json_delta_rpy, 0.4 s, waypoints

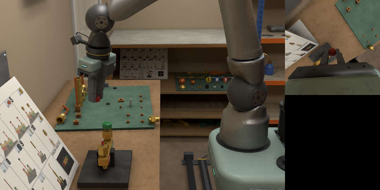R 482 75 181, 13 -8 -99, -49 -87 1, 23. Base. Camera 291 1065 549, 5 -94 -35, -100 -5 -2

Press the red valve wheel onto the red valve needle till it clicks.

{"arm": {"position": {"x": -25.5, "y": 108.1, "z": 7.7}, "rotation": {"roll": 0.3, "pitch": 0.0, "yaw": 0.3}, "grip": 0.00}}
